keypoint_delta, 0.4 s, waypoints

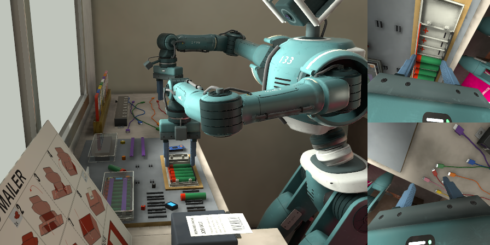R -58 353 1575, 0 100 0, -75 0 66, 70. L -12 441 1150, 0 100 0, 99 0 10, 62. Base. Camera 485, 0 27 96, 100 0 0

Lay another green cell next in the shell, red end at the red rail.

R500499500 L501501500515500502485500497 B500500500
